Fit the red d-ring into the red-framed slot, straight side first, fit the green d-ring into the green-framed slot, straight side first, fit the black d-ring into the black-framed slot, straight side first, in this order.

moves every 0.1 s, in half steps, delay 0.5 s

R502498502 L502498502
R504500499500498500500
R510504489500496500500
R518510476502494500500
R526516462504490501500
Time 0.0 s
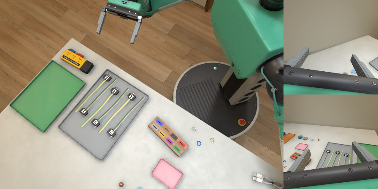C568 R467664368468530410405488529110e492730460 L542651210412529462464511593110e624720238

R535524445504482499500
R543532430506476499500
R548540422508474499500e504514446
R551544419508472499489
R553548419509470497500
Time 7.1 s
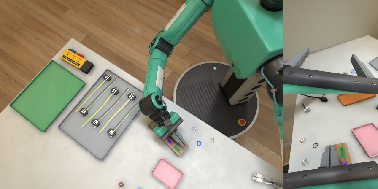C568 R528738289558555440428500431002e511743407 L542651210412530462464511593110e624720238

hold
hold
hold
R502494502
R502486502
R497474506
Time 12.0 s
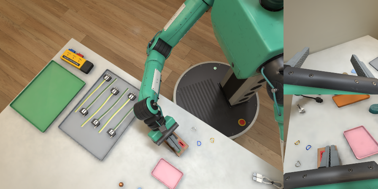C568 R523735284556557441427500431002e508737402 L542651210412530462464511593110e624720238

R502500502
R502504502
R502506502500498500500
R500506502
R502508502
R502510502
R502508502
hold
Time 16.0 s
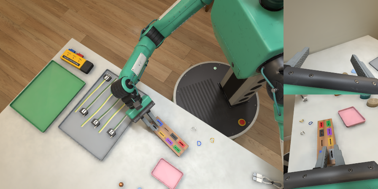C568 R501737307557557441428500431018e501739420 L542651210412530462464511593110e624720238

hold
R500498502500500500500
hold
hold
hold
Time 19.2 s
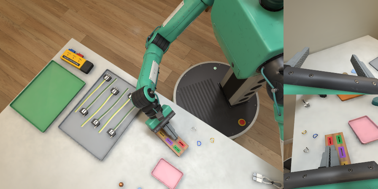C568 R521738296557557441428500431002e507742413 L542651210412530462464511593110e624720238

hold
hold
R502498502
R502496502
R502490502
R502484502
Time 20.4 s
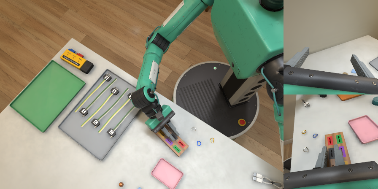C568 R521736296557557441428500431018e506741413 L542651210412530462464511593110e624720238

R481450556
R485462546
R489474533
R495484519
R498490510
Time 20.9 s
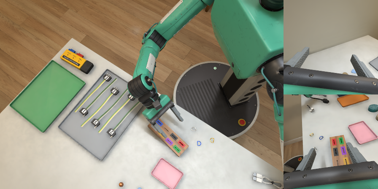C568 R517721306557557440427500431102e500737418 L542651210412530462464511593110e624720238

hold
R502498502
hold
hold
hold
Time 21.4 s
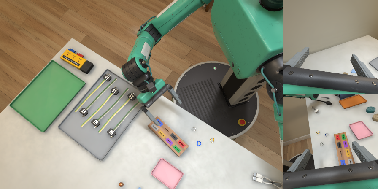C568 R514713315557557440427500431110e497735422 L542651210412530462464511593110e624720238

hold
hold
hold
hold
hold
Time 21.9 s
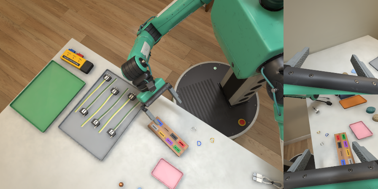C568 R514713315557557440428500431110e497735422 L542651210412530462464511593110e624720238

hold
hold
hold
hold
hold
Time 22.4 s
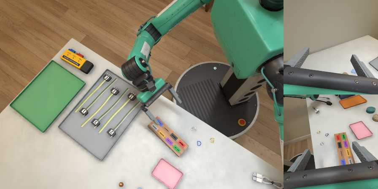C568 R514713315557557440428500431110e497735422 L542651210412530462464511593110e624720238

done
